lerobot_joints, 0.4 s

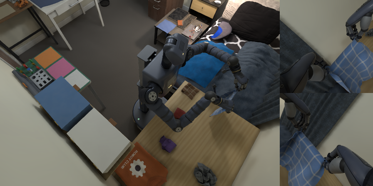R joints 50 0 -53 107 7 -85 40, 546 114 258, 35 16 -92, 84 38 38, 0, tips 14 46 123, 22 51 126, 5 51 125, -13 47 122, -28 49 110. L joints 22 63 -8 119 64 -58 11, 544 302 269, 34 -14 -93, -86 36 -37, 0, tips 18 -50 120, 18 -61 126, 3 -54 124, -12 -51 122, -27 -53 109. Torso joints 720. Base. Camera 301 -566 1310, -29 33 -90, 79 62 -3
{"right_j1.pos": 49.5, "right_j2.pos": 0.4, "right_j3.pos": -53.0, "right_j4.pos": 106.6, "right_j5.pos": 6.7, "right_j6.pos": -85.4, "right_j7.pos": 39.7, "right_grip.pos": 0, "right_thumb_x.pos": 13.5, "right_thumb_y.pos": 45.5, "right_thumb_z.pos": 123.2, "right_index_x.pos": 22.0, "right_index_y.pos": 51.5, "right_index_z.pos": 126.0, "right_middle_x.pos": 4.7, "right_middle_y.pos": 50.7, "right_middle_z.pos": 125.4, "right_ring_x.pos": -12.8, "right_ring_y.pos": 47.2, "right_ring_z.pos": 121.6, "right_little_x.pos": -28.0, "right_little_y.pos": 49.3, "right_little_z.pos": 109.5, "left_j1.pos": 21.8, "left_j2.pos": 62.6, "left_j3.pos": -8.1, "left_j4.pos": 119.1, "left_j5.pos": 63.6, "left_j6.pos": -57.6, "left_j7.pos": 10.9, "left_grip.pos": 0, "left_thumb_x.pos": 18.0, "left_thumb_y.pos": -50.0, "left_thumb_z.pos": 120.1, "left_index_x.pos": 17.9, "left_index_y.pos": -61.4, "left_index_z.pos": 126.2, "left_middle_x.pos": 3.3, "left_middle_y.pos": -53.9, "left_middle_z.pos": 124.3, "left_ring_x.pos": -12.4, "left_ring_y.pos": -51.3, "left_ring_z.pos": 121.9, "left_little_x.pos": -27.1, "left_little_y.pos": -53.2, "left_little_z.pos": 109.0, "t1.pos": 720.2, "forward.pos": 0.0, "left.pos": 0.0, "turn_left.pos": 0.0}

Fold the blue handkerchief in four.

{"right_j1.pos": 51.8, "right_j2.pos": -0.7, "right_j3.pos": -53.1, "right_j4.pos": 106.6, "right_j5.pos": 7.7, "right_j6.pos": -87.7, "right_j7.pos": 40.4, "right_grip.pos": 0, "right_thumb_x.pos": 19.3, "right_thumb_y.pos": 75.0, "right_thumb_z.pos": 107.2, "right_index_x.pos": 18.1, "right_index_y.pos": 29.6, "right_index_z.pos": 115.2, "right_middle_x.pos": 4.9, "right_middle_y.pos": 39.9, "right_middle_z.pos": 120.1, "right_ring_x.pos": -12.8, "right_ring_y.pos": 47.5, "right_ring_z.pos": 121.6, "right_little_x.pos": -27.8, "right_little_y.pos": 49.9, "right_little_z.pos": 109.5, "left_j1.pos": 20.2, "left_j2.pos": 64.2, "left_j3.pos": -6.0, "left_j4.pos": 118.5, "left_j5.pos": 65.4, "left_j6.pos": -56.5, "left_j7.pos": 9.7, "left_grip.pos": 0, "left_thumb_x.pos": 19.3, "left_thumb_y.pos": -69.2, "left_thumb_z.pos": 109.0, "left_index_x.pos": 19.9, "left_index_y.pos": -38.4, "left_index_z.pos": 117.2, "left_middle_x.pos": 4.9, "left_middle_y.pos": -48.2, "left_middle_z.pos": 120.8, "left_ring_x.pos": -12.5, "left_ring_y.pos": -51.3, "left_ring_z.pos": 121.9, "left_little_x.pos": -27.0, "left_little_y.pos": -53.2, "left_little_z.pos": 109.0, "t1.pos": 719.4, "forward.pos": 0.0, "left.pos": 0.0, "turn_left.pos": 0.0}
